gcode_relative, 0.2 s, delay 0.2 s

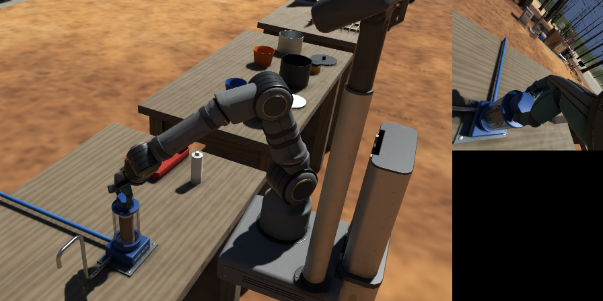R 448 168 195, -1 0 -100, 81 -59 -1, 36, tips 12 15 105, 18 64 105, 3 63 105. Base. Camera -116 993 1003, 28 -79 -55, -92 -38 7

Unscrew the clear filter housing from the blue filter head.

G91 G1 X0.0 Y0.0 Z0.0 A0.1 B-0.1 C11.9 S20.9
M100 (thumb) -0.3 -1.9 1.0
M100 (index) -0.1 1.2 0.5
